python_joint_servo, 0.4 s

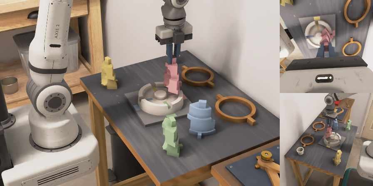R joints 1 7 115 0 57 -85, 484 -5 176, 1 0 -100, 99 -11 1, 13. Torso joints 442. Camera -164 -1023 832, 38 74 -55, 89 -46 -1
arm.servo_j([0.013, 0.129, 2.004, 0.005, 1.002, -1.477])
arm.gripper.move(0.013)
torso.move(0.442)

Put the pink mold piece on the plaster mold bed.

arm.servo_j([0.007, 0.129, 2.010, -0.005, 0.994, -1.471])
arm.gripper.move(0.000)
